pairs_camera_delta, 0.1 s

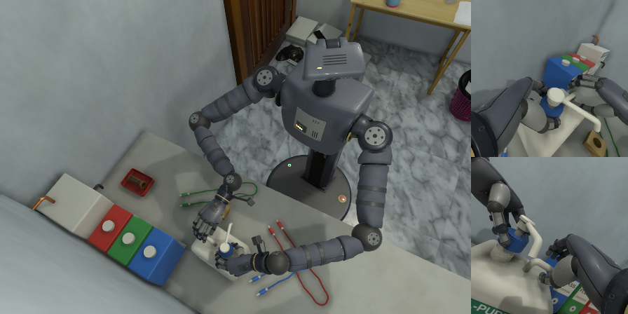R -105 295 1197, -29 87 40, -48 23 -85, 40, tips 15 20 125, 21 75 126, 4 74 126, -12 75 122, -27 76 109. L -34 340 1156, -40 -21 89, 82 -53 24, 46, tips 15 -15 125, 23 -76 125, 6 -77 125, -10 -43 56, -22 -42 51. Base. Camera 2147, -11 -48 -87

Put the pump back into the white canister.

R: position x=-3 y=+11 z=+5 rotation rx=-0.1 ry=+0.0 rz=+0.0 grip=-6 thumb thumb_x=+0 thumb_y=+1 thumb_z=-1 index index_x=+0 index_y=-3 index_z=-1 middle middle_x=+0 middle_y=-1 middle_z=+0 ring ring_x=+0 ring_y=-2 ring_z=+0 little little_x=+0 little_y=+0 little_z=+0 | L: position x=+2 y=+6 z=+10 rotation rx=-0.1 ry=-0.4 rz=-0.7 grip=-15 thumb thumb_x=+2 thumb_y=-27 thumb_z=-6 index index_x=-1 index_y=+12 index_z=-2 middle middle_x=+0 middle_y=+13 middle_z=-3 ring ring_x=-1 ring_y=+0 ring_z=+0 little little_x=+0 little_y=+0 little_z=+0 | base forward=+0 left=+0 turn_left=+0.0
